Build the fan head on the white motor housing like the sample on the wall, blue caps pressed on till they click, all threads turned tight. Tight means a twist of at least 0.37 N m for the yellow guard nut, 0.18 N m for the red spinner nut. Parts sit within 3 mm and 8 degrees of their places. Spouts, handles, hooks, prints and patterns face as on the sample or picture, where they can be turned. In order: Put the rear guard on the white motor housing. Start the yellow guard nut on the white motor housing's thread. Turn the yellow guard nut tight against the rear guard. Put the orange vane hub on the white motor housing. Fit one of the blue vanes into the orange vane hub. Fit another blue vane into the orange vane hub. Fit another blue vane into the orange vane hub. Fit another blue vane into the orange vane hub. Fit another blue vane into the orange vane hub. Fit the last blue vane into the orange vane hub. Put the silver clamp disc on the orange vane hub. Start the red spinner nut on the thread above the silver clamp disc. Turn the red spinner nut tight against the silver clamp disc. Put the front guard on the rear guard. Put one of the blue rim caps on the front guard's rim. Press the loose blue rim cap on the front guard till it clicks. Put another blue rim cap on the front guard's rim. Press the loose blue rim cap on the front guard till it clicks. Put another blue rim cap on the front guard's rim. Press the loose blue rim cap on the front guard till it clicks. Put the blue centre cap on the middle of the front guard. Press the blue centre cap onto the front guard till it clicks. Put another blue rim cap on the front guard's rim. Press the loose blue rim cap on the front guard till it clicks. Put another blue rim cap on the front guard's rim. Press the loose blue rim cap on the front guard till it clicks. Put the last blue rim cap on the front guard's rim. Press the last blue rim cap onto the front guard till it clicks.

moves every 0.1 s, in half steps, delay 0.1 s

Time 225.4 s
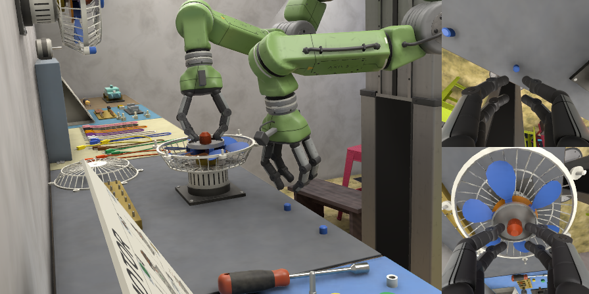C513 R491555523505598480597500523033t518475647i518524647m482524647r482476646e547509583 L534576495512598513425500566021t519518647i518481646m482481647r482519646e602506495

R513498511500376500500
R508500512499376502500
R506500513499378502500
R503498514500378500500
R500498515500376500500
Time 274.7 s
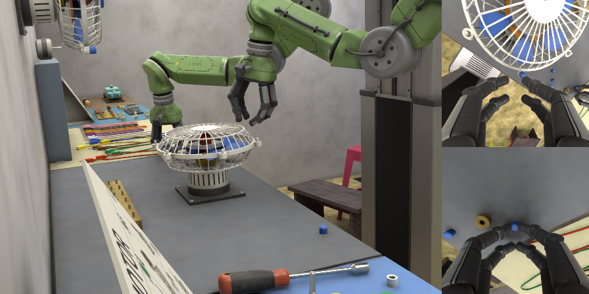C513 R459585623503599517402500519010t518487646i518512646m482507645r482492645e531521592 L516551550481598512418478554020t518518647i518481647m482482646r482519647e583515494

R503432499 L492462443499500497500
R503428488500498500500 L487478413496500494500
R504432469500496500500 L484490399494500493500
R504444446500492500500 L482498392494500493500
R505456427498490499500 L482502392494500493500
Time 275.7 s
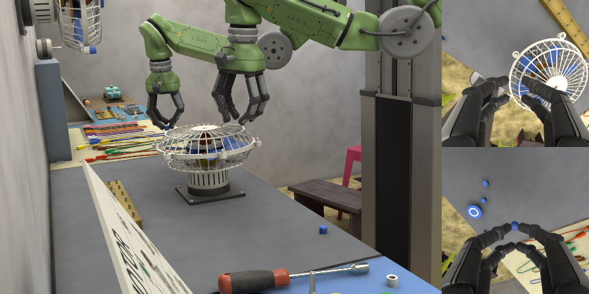C513 R461559599500599516400500506010t518487646i518512646m482507645r482492645e536514587 L508543507491599507417488554020t518518647i518481647m482482646r482519647e587506493

R534462408496486499500e511488494 L482510392494500493500e468496500
R538462410498486499500e509500493 L480514393494500493500e464494494
R543464412498484499500 L482520394492500493500
R549462414498484499500 L483520401493500495500
R552462417496484499500 L485518412493500495500
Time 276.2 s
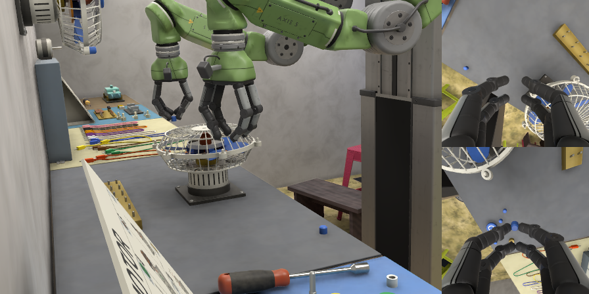C513 R469549576498599515400500492010t518487646i518512646m482507645r482492645e541512584 L503547480497600503416496555020t518518647i518481647m482482646r482519647e578504492

R548474427498486499500 L490514434
R542494441498490499500 L493508457496500499500
R527514463503494499500 L497504480
R513526484504496500500 L498502493
R504524495506498500500
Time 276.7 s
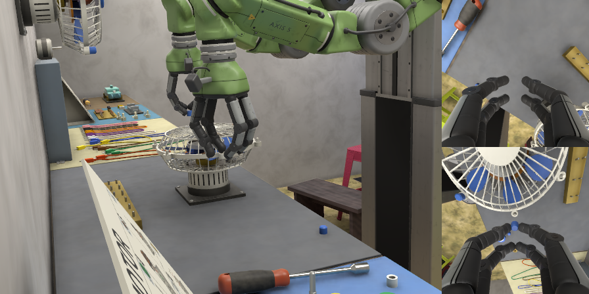C513 R480545559497599515402500482010t518487646i518512646m482507645r482492645e546509584 L501550464500600501416499555020t518518647i518481647m482482646r482519647e572504489

R502514501
hold
L504498501
hold
hold
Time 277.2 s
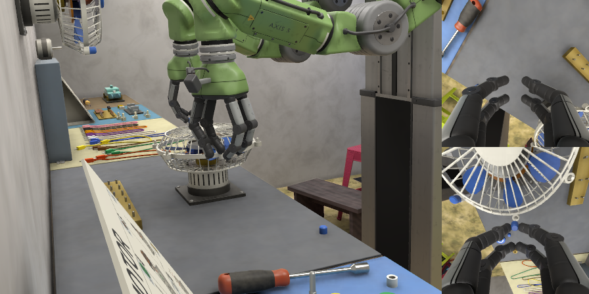C513 R480549558497598517402500481010t518487646i518512646m482507645r482492645e546511583 L501550464500600500416500555020t518518647i518481647m482482646r482519647e572504489

hold
L501500503
R501500503
L501498503
hold
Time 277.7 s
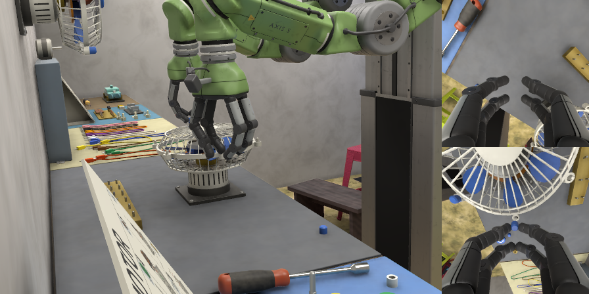C513 R480549558497598517402500481010t518487646i518512646m482507645r482492645e546511583 L501550465500600500416500555020t518518647i518481647m482482646r482519647e572504489

hold
R500506500
R498514499
R497518501
R499520502e500510500
R502520501e504504501
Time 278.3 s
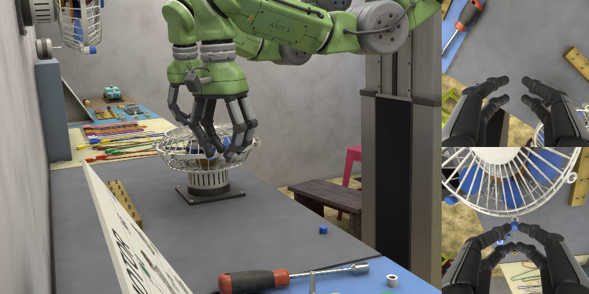C513 R479551558497598517402500481010t518487646i518512646m482507645r482492645e546513583 L501550465500600500416500555020t518518647i518481647m482482646r482519647e572504489

R502520501e504504501
hold
R502504501t500505498i500494498
hold
hold
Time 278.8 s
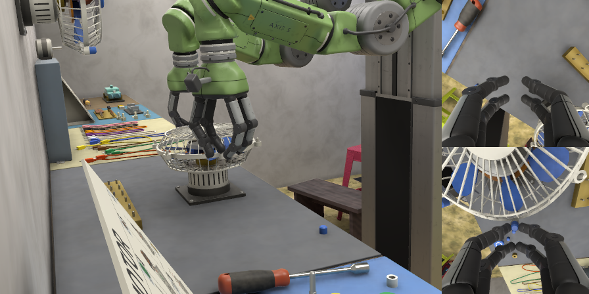C513 R479555558497598517402500481010t518487646i518512646m482507645r482492645e546514584 L501550465500600500416500555020t518518647i518481647m482482646r482519647e572504489

Rt500504499i500495499
Rt500501500i500498500
Rt500499500i500501500m500501500r500499500
Rt500498500m500502500r500498500
Rt500498500i500502499m500503500r500497500
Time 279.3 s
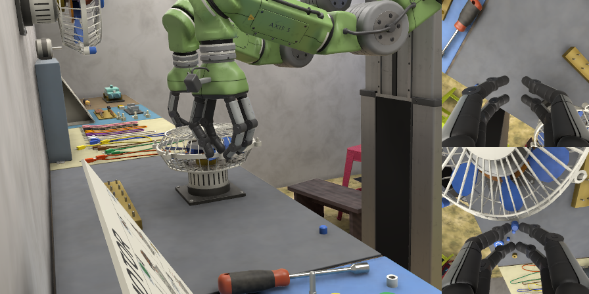C513 R479555558497598517402500481011t518486646i518513647m482507645r482492645e546514584 L501550465500600500416500555020t518518647i518481647m482482646r482519647e572504489

Rt500497499i500502499m500503500r500497500
Rt500497500i500503500m500504500r500496500
Rt500498500i500504500m500506501r500494501
R502496501m500507502r500494502
R500484500498500499500r500495502
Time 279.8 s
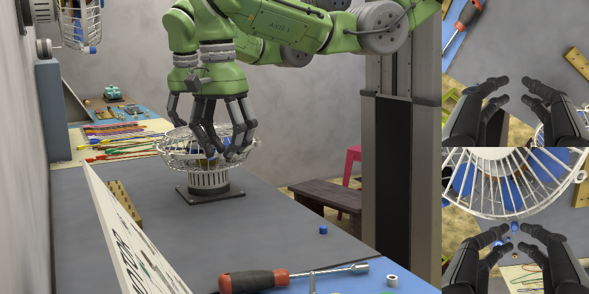C513 R479555558497598517402500481018t518482646i518516646m482512645r482487645e546514584 L501550465500600500416500555020t518518647i518481647m482482646r482519647e572504489

R498474499498502495500m500504501
R489482500493502484500r500498500
R480498501488502476500t500499500
R475508499485502473500r500499500
R477510499485502473500
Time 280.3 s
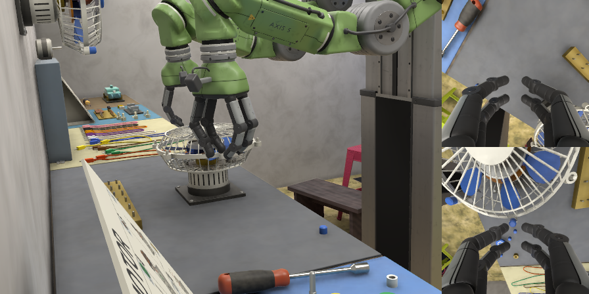C513 R477552558506599513402509482020t518482646i518518646m482518646r482482646e541509582 L501550465500600500416500555020t518518647i518481647m482482646r482519647e572504489

R483506500488502480500
R491502501494502489500
R499500502498500495500
Re497480501 Le498502499
hold
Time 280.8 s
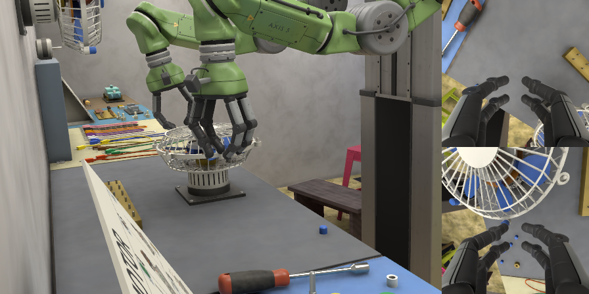C513 R473554558522597505404523482021t518481646i518518646m482518646r482482646e532504580 L501550465500600500416500555020t518518647i518481647m482482646r482519647e572504489

hold
hold
R502504501
R502508501
R504512501
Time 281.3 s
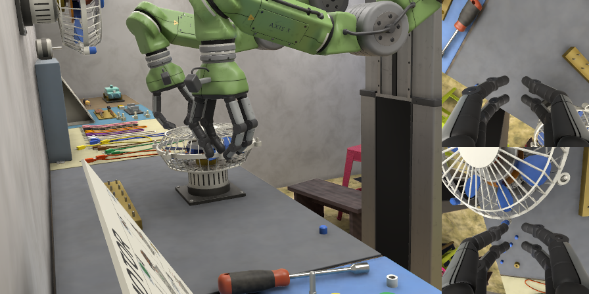C513 R474554558522597505404523482021t518481646i518518646m482518646r482482646e532502580 L501550465500600500416500555020t518518647i518481647m482482646r482519647e572504489

R506516502
R507524503t500501501
R507532505 L500500500
R507538505t500501502
R507542505
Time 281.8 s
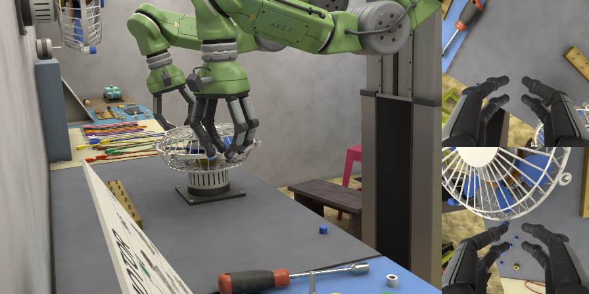C513 R474555558522597503404522481021t518481645i518518646m482518646r482482646e532503580 L501550465500600500416499555020t518518647i518481647m482482646r482519647e572504489

R508542507
R508540507t501502503
R507528505
R505516504
R502504501t501502503
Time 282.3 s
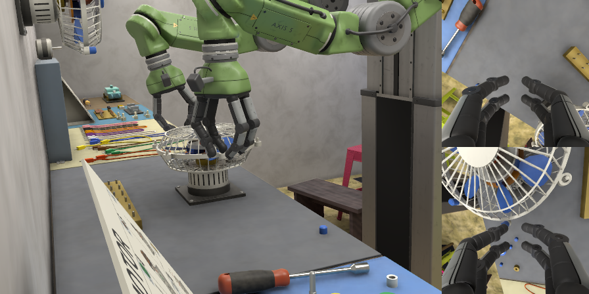C513 R474555558524597502405524481021t518481645i518518646m482518646r482482646e531503580 L501550465499600500416499555020t518518647i518481647m482482646r482519647e572504489

R502492501
R503482499t501501501
R503476499
R504480500t500499499
hold
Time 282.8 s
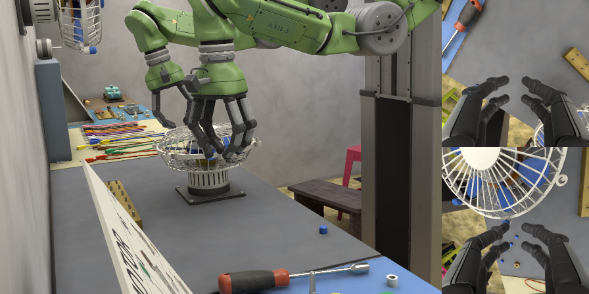C513 R473552557523597504404523481020t519483648i518518646m482518646r482482646e532501580 L500550464500600500416500555020t518518647i518481647m482482646r482519647e572504489

Rt499499498
hold
hold
hold
R500480500498500506500
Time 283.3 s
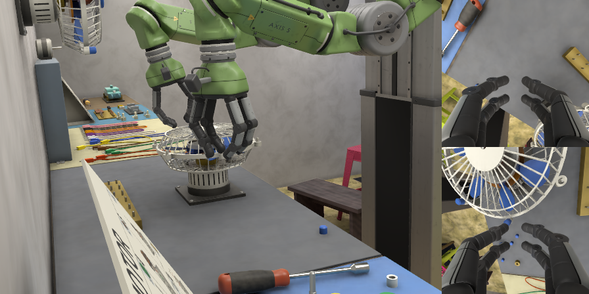C513 R474551557522597505404523482021t518482646i518518646m482518646r482482646e532500580 L501550465500600500416500555020t518518647i518481647m482482646r482519647e572504489

R496462499496500509500
R477460493
R458470488
R454482486501500496500
R464490488503500493500
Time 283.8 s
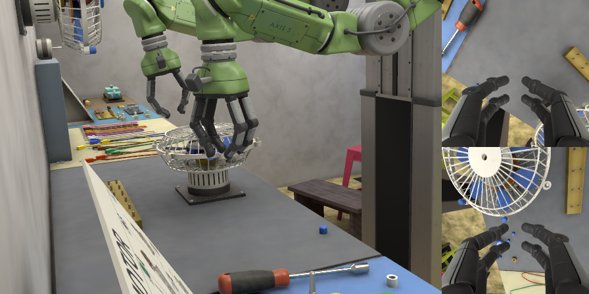C513 R469544556518598503404518481021t518482646i518518646m482518646r482482646e529497579 L501550465500600500416499555020t518518647i518481647m482482646r482519647e572504489

R483496493
R496496499501500498500
hold
hold
hold
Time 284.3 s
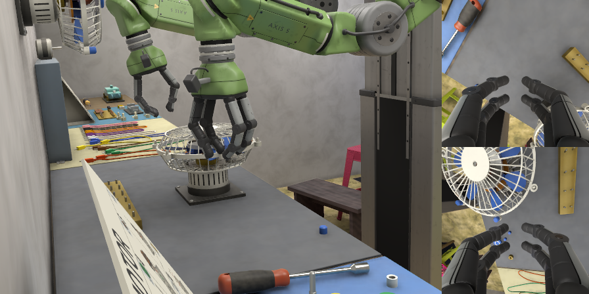C513 R464543554522597505404523482021t518482646i518518646m482518646r482482646e522493576 L501550465500600500416500555020t518518647i518481647m482482646r482519647e572504489

hold
hold
R500502500
hold
hold
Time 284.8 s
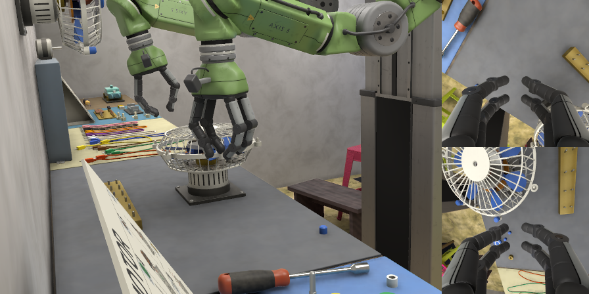C513 R464543554522597504404523482021t518482646i518518646m482518646r482482647e522494576 L501550465500600500416500555020t518518647i518481647m482482646r482519647e572504489

hold
B496501500
B486505500
B471510499
B457515499
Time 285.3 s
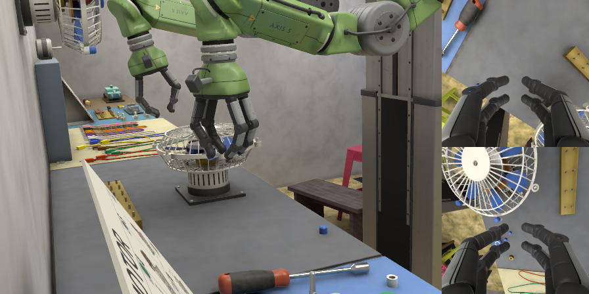C513 R465544554522597504404523482021t518482646i518518646m482518646r482482646e525494576 L502550465500600500416500555020t518518647i518481647m482482646r482519647e574504489

B448518499
B444519499
B447518498
R496502499 B456515498
B470511499
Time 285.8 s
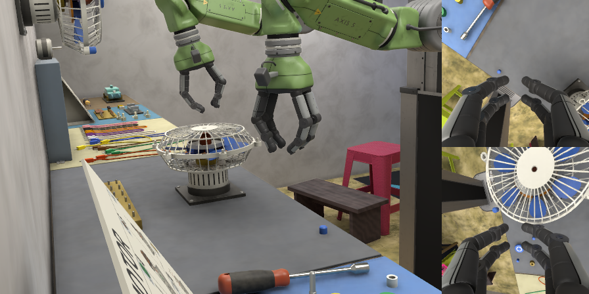C513 R495542555521598504404522482021t518482646i518518646m482518646r482482647e552494577 L531549465499600500417499555020t518518647i518481647m482482646r482519647e601504489

B486505500
hold
hold
hold
hold
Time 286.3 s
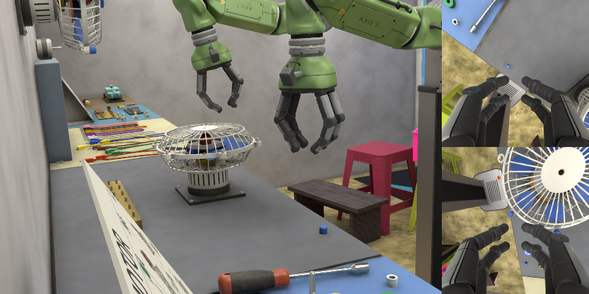C513 R501543555522597504404523482021t518482646i518518646m482518646r482482647e559494577 L537550465500600500417500555020t518518647i518481647m482482646r482519647e608504489

hold
hold
hold
hold
hold
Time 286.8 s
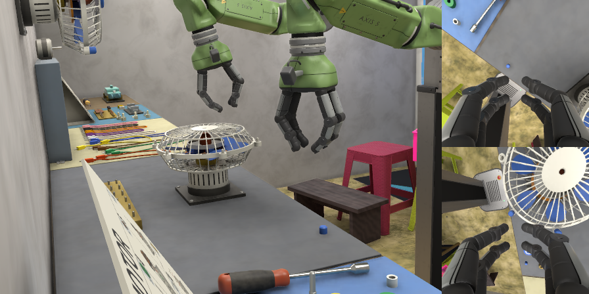C513 R502543555522598504404522482021t518482646i518518646m482518646r482482646e560494577 L538550465499600500417499555020t518518647i518481647m482482646r482519647e609504489

hold
L507516498503502499500
L516538498506506496500
L522564493510510491500
L523580490513512490500
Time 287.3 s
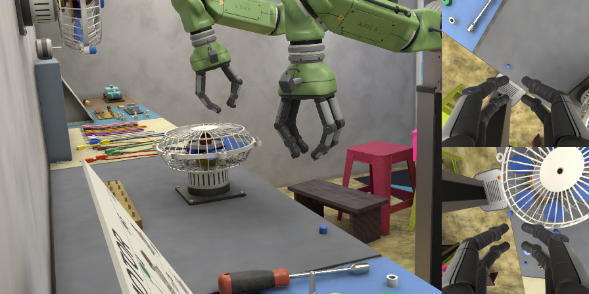C513 R501543555522597504404522482021t518482646i518518646m482518646r482482646e560494577 L538554465501600502418500557020t518518647i518481647m482482646r482519647e609506489

L523588490514514491500
L521584491514512491500
L515564495509508493500
L510542497503504497500
L506520500
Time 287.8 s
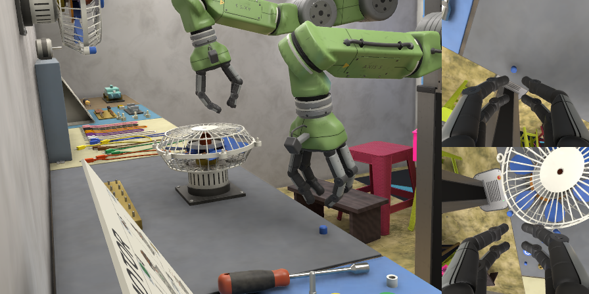C513 R501543555522597504404523482021t518482646i518518646m482518646r482482647e560494577 L543574463511598513424500565020t518518647i518481647m482482646r482519647e607511487

hold
hold
hold
L504518501500502500500
L504538501
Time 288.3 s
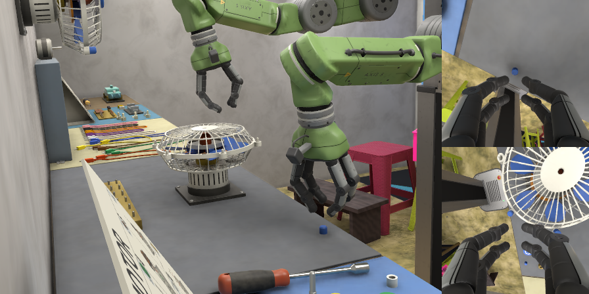C513 R501543555522597504404522482021t518482646i518518646m482518646r482482646e560494577 L544577463511598513424500565020t518518647i518481647m482482646r482519647e607512487

L506544502
L502534501
L504520501
L502506501
Lt501501500
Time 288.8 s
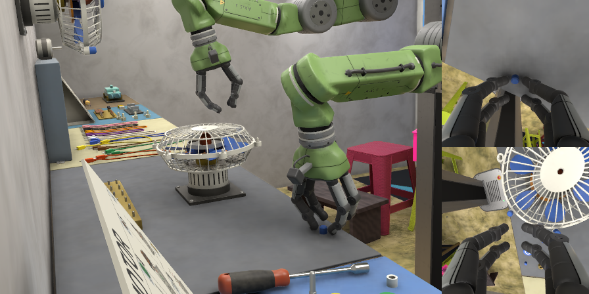C513 R501543555522597504404522482021t518482646i518518646m482518646r482482647e560494577 L544585463512598513425500566020t518517647i518481646m482482646r482519647e607515487

hold
Lt501497500i500503500m500502500r500496500
Lt500495500i500505500m500505500r500494500
hold
Lt500494499i500505500m500505500r500494499
Lt500498499i500501500m500501500r500498499
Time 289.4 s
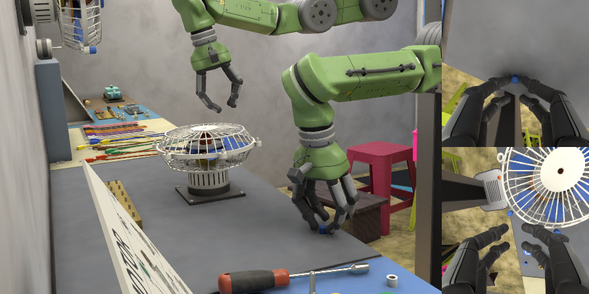C513 R501543555522597504404522482021t518482646i518518646m482518646r482482647e560494577 L544585463511599513425500566014t518515647i518485646m482485646r482514647e607515487

Lt500494498i500506498m500505498r500493497
Li500507498m500506498r500493498
Li500506498r500494498
hold
Lt500494498i500506498
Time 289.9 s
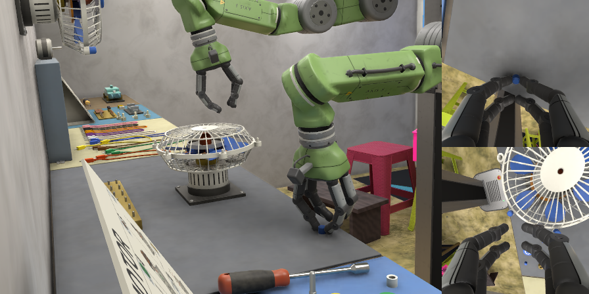C513 R501543555522597504404522482021t518482646i518518646m482518646r482482647e560494577 L544585463511598513425500566010t518513647i518488646m482492645r482506645e607515487

hold
R499498502500498500500 L503498499
R490498509497488501500 L503482499
R476500518494474504500 L501462503t500496499i500505498m500501500r500499500
R461502530489458506500 L498440512500504500500t500497499m500500499r500500501
R448502540486446508500 L495432524500510500500
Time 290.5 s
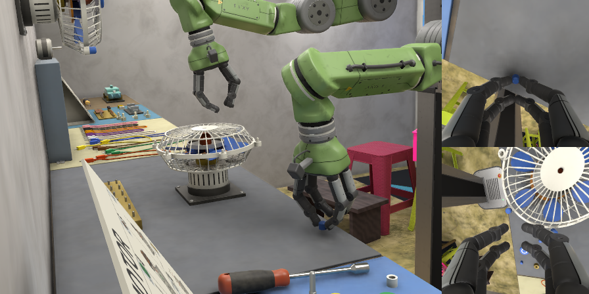C513 R499543556521598504406521474021t518482646i518518646m482518646r482482646e558494577 L544582463511598513425500566009t518512646i518487646m482492645r482506645e607514487

R440502545486438508500e469486509 L487436544500520500500e497486503
R435504546488434508500 L479446565500528500500m500500501r500499499
R435508546489434511500 L474452578500534500500
R434512548491434512500 L473452582501536498500m500501500
R437514546491434512500 L472452584501536498500t500495498i500507497m500502499r500499499
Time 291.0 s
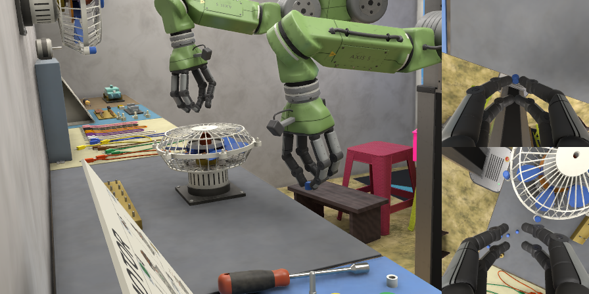C513 R483545567513599502432511427021t518482646i518518646m482518646r482482647e550492580 L540567475513599510439500579010t518513647i518487646m482491645r482506645e606509489

R437514546492432510500 L472450584502536501500t500496499i500506498
R437514546494432510500 L472452584502536501500i500505498m500501500r500501500
R440512543496436511500 L473452582502536501500r500499500
R450510536498448512500 L471450581501538498500r500500501
R462508526499460508500 L473450582501538498500
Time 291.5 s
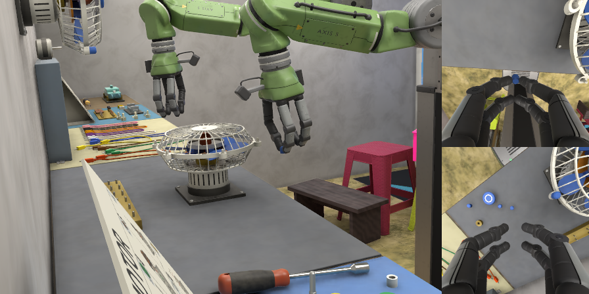C513 R466549579504600500484501401021t518482646i518518646m482518646r482482647e540491584 L532555496516599505467500594010t518513647i518487646m482492645r482507645e599502493

R478504517500474506500 L471452581502536501500
R491500507499486504500 L472460579502534501500r500499499
R499500502e497502501 L474476572502532501500e461470528
Re498500499 L481498559502526501500
R503498499502500501500 L490520532502516501500
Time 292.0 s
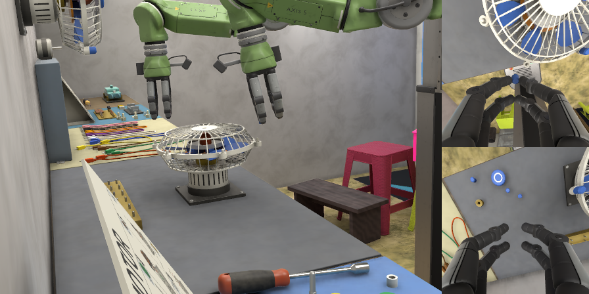C513 R459550583500600499505499400021t518482646i518518646m482518646r482482647e537490585 L525544517518598500499501600010t518513647i518487646m482492645r482507645e589493500

L498530510
L503520499
hold
hold
hold
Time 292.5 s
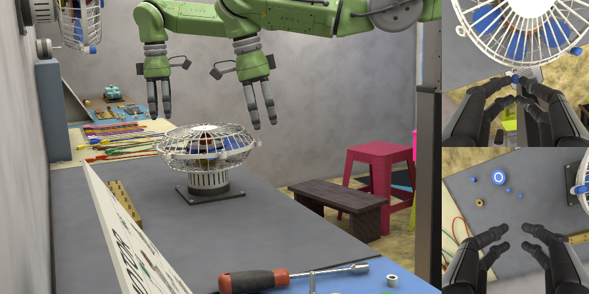C513 R459550583500600500505500400021t518482646i518518646m482518646r482482647e537490585 L523549521518598499506500600010t518513647i518487646m482492645r482507645e587495502

hold
hold
R504496500
L503500497
R505496498
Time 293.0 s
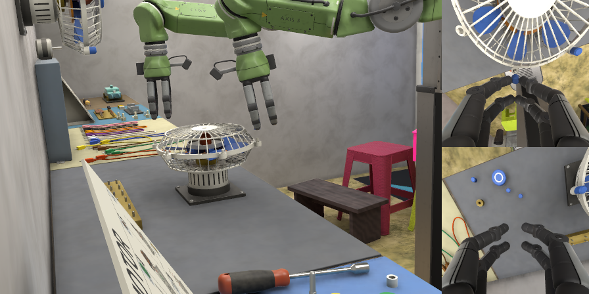C513 R460550583500600500505500400021t518482646i518518646m482518646r482482647e537490585 L523549521517598499506500600010t518513647i518487646m482492645r482507645e587495502

hold
hold
hold
L503506499
L502514501
L503520499
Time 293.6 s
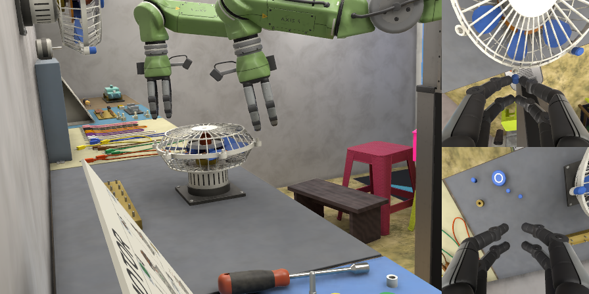C513 R460550583500600500505500400021t518482646i518518646m482518646r482482647e537490585 L523550521518598499505500600010t518513647i518487646m482492645r482507645e587495502

L503520499
L503520499
L503518499
hold
hold
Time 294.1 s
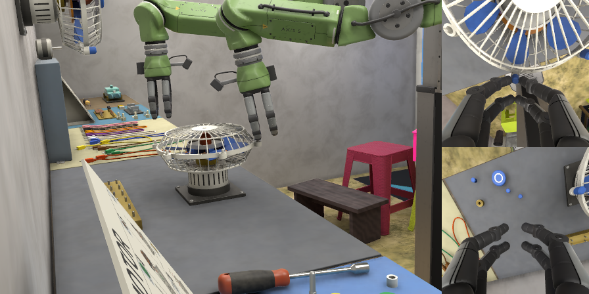C513 R460550583500600500505500400021t518482646i518518646m482518646r482482647e537490585 L523555521518598499506500600010t518513647i518487646m482492645r482507645e587498502

L503500499
hold
Lt500497499i500504499m500500499
Lt500499500i500501500m500500499
Lt500501500i500499500m500499500r500501500
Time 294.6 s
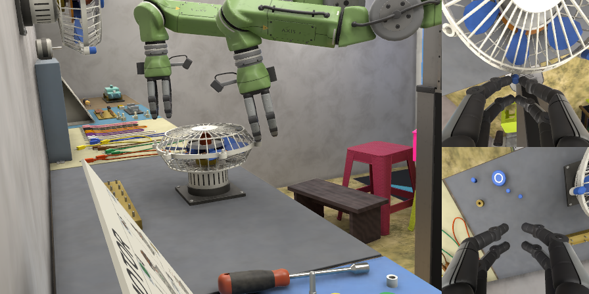C513 R460550583500600500505500400021t518482646i518518646m482518646r482482647e537490585 L523555521517598499506500600010t518513647i518487646m482492645r482507645e587498502

Lt500502500i500499500m500499501r500502500
Lt500502500i500498500m500498501r500503501
Lt500503500i500497500m500497500r500503500
Lt500505500i500495500m500494501r500507501
L503498499i500496500m500493501r500508501
